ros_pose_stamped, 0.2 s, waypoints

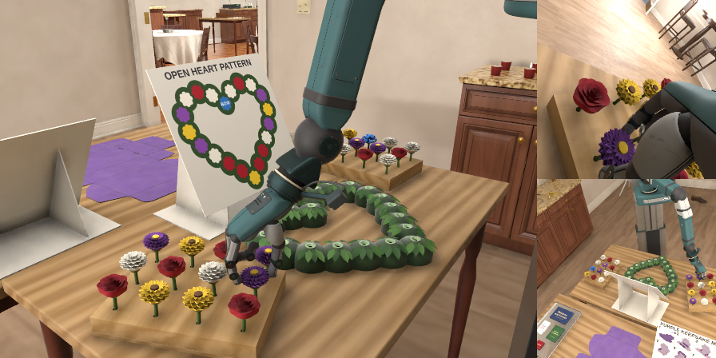R 578 258 89, 0 0 -100, 91 42 1, 27, tips 15 16 124, 15 73 125, 6 44 73. Camera 490 875 506, 9 -92 -38, -100 -9 -1
pose: {position: {x: 0.5777, y: 0.2575, z: 0.0890}, orientation: {x: 0.539, y: 0.842, z: 0.003, w: 0.001}}
gripper: {position: 0.0272}
thumb: {thumb_x: 0.0153, thumb_y: 0.0163, thumb_z: 0.1241}
index: {index_x: 0.0150, index_y: 0.0733, index_z: 0.1251}
middle: {middle_x: 0.0061, middle_y: 0.0439, middle_z: 0.0730}

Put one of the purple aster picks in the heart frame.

pose: {position: {x: 0.5779, y: 0.2566, z: 0.1098}, orientation: {x: 0.540, y: 0.842, z: 0.002, w: 0.002}}
gripper: {position: 0.0122}
thumb: {thumb_x: 0.0153, thumb_y: 0.0234, thumb_z: 0.1241}
index: {index_x: 0.0159, index_y: 0.0683, index_z: 0.1246}
middle: {middle_x: 0.0061, middle_y: 0.0439, middle_z: 0.0700}
